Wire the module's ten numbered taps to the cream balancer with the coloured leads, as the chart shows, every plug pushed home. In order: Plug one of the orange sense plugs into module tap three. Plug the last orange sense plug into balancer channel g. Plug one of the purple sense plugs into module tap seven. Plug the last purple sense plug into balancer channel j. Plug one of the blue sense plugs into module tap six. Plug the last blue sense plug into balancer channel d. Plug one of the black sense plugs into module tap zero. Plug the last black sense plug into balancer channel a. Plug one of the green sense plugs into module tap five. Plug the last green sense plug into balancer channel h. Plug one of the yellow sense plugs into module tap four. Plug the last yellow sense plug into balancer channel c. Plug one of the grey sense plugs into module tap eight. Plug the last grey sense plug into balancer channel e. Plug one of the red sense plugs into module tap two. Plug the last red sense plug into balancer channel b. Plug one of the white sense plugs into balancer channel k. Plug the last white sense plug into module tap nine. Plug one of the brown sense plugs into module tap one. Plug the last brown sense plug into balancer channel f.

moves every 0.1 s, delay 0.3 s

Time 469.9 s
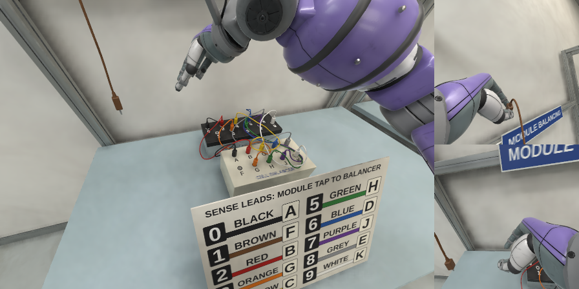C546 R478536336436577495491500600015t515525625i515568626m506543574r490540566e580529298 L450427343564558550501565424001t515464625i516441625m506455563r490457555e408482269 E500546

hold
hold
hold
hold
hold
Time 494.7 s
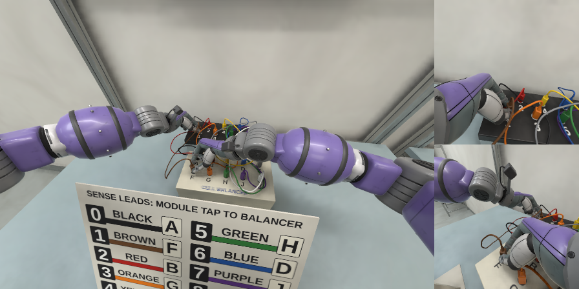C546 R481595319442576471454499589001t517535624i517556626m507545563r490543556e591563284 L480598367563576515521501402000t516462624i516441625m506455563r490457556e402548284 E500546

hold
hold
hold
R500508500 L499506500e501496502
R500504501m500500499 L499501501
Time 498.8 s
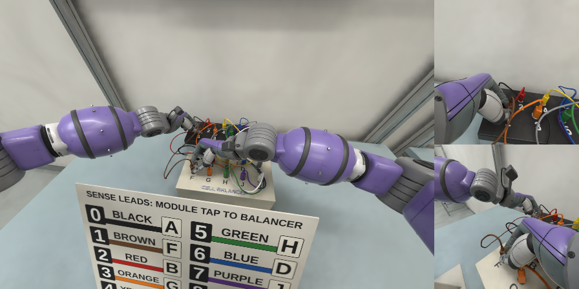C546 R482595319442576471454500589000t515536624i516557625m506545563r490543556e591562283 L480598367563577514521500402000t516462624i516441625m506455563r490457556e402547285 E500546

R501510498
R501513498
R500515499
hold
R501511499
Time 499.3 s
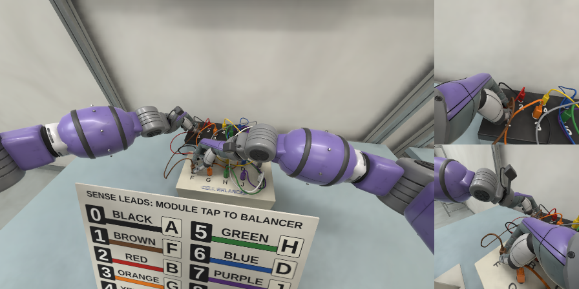C546 R482595319442576471454499589000t516536624i516557625m506545563r490543556e591563283 L480598367563577514521500402000t516462624i516441625m506455563r490457556e402547285 E500546

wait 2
R501505499
R500500500 L499501501t503473488m500500499r500500499
R500500500t501520492i504481492m500500502r500499502 Lt502481493i503520492m500501502r500501502
Rt500505498i501496498m500500504r500499505 Lt500496498i500506498m500502507r500501505
Rt499495500i498506500m500499506r500500507 L499501500t499507500i499495500m500500507r500503507
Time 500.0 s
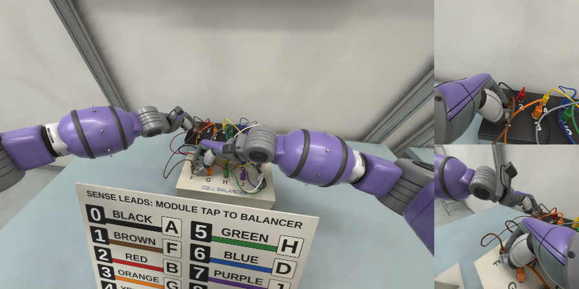C546 R482596319443577471454499589001t517536624i516557625m506545563r490543556e591563283 L480598367563577514521500402000t516462624i516441625m506455563r490457556e402547285 E500546

Rt499493500i496508500m500498509r500500507 Lt499508500i499494500m500500504r500502507
Rt499493500i497507500m500498505r500499507 Lt499508500i499494500m500500502
Rt499494500i498504500m500499504r500498506 Lt500504500i500495500m500500502r500500503
Rt500496500i499500500m500500502r500498505 Li500497500
R501500500t500496500i500501500e501496501 L500499500t501501500i500496500m500500502
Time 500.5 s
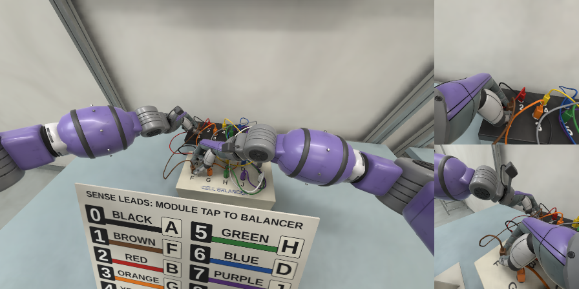C546 R482596318443577471454500589006t515532624i516562625m506544570r490542563e591563283 L480598367563577514521500402007t515468624i515438625m507456570r490460563e402547284 E500546

R502495501r500499501 L498495499
R504488502r500500499 L496488499m500500502
R508479504t500501500r500500498 L492479499i499500500
R510469505t500502500 L489469498i500502500
R510461506t500503500r500501498 L488461497
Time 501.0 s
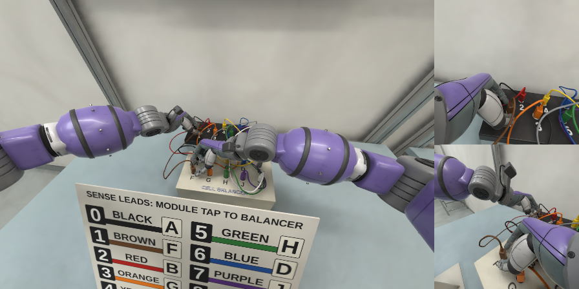C546 R483595319443577471455500589015t515525624i515566625m506543574r490539570e592561283 L479597366563577514521500402014t515472624i515431625m507456573r490460566e401546284 E500546

R510455505t500498500i500504500 L489455497t499505500i500497500e489474493
R514452504500502500500t500491500i500510500 L489452496t500511500i500491500e489473492
R520452504500505500500r500500499 L488451493500499500500e488475490
R528456503500510500500 L486455487500497500500t500506500e486480486
R536460504500514500500i500502500 L483458482500496500500e485483482
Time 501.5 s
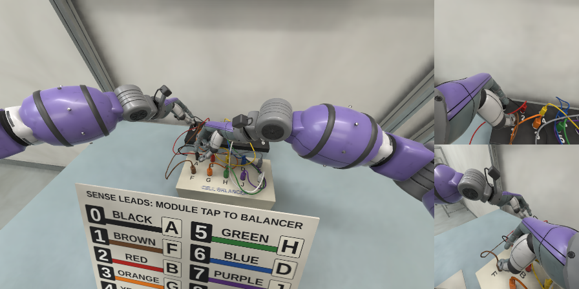C546 R488576321443577471455500589016t515525624i515569625m506543574r490540567e596550284 L474578365563577514521500402017t515475624i515431625m507456574r490460566e395535280 E500546

R540463504500516500500 L482460480500495500500e485483480
R542463504499516500500 L481460480499495500500e486484480
R541464503499516500500 L481462480499495500500
R541464504500516500500 L481462481500495500500
R542468504500516500500 L481466480500495500500
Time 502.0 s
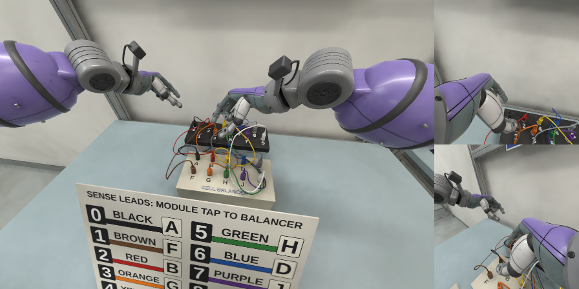C546 R502557324438577483473499596027t515517624i515576625m506543574r490540566e606540278 L466558359562576518527501404029t515483624i515424625m507456574r490460566e389527273 E500546

R543474504500517500500 L481472479499495500500
R544487504500517500500 L480486479499495500500
R547499505500519499500 L478498478500495500500
R546508504499519499500 L478508477500494500500
R547510504500519500500 L477510477500494500500
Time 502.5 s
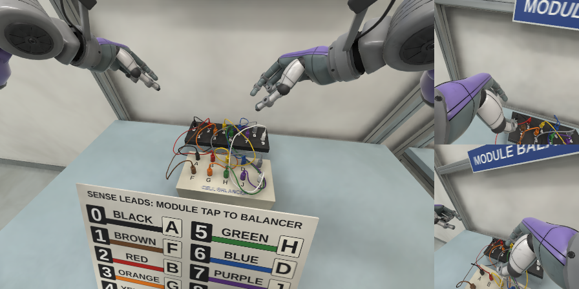C546 R524540326435576501502500600028t515517624i515576625m506543574r490540566e616532265 L456540348560576523536500407029t515484624i515424625m507456574r490460566e383522263 E500546

R548511505500519500500 L478511476499494500500
R545510504500518500500 L480510478499495500500
R536508504500515499500 L483508483500496500500
R524506503500510499500 L488505488500497500500
R512503502500505500500 L494503494
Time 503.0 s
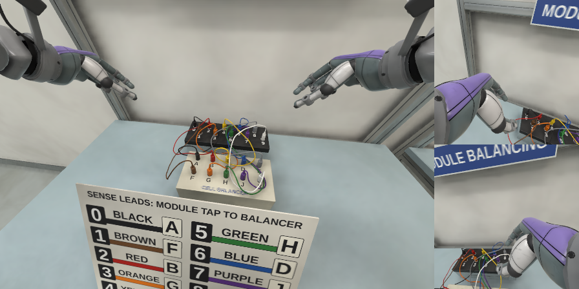C546 R551542330440576525538500592028t515517624i515576625m506543574r490540566e624530245 L444543335557576530547500412029t515484624i515424625m507456574r490460566e375526245 E500546

hold
hold
hold
hold
hold
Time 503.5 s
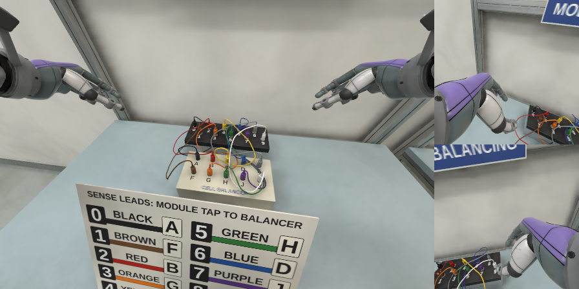C546 R560544331444576532550500587028t515517624i515576625m506543574r490540566e625530241 L439545331556576532550500413029t515484624i515423625m507456574r490460566e374527240 E500546

hold
hold
hold
hold
hold
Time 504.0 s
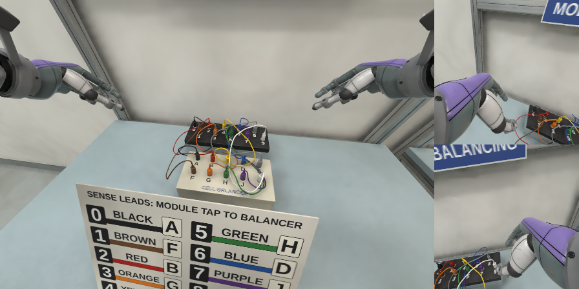C546 R560544331444576532550500587028t515517624i515576625m506543574r490540566e625530241 L439545331556576532550500413029t515484624i515423625m507456574r490460566e374527240 E500546

hold
hold
hold
hold
hold
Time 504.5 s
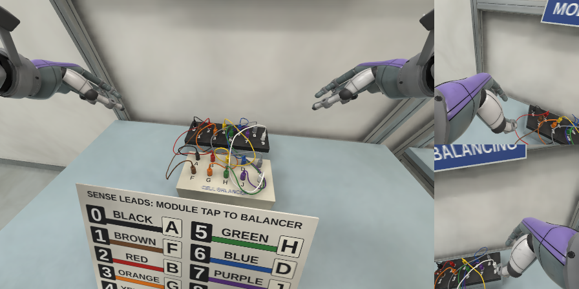C546 R560544331444576532550500587028t515517624i515576625m506543574r490540566e625530241 L439545331556576532550500413029t515484624i515423625m507456574r490460566e374527240 E500546

done
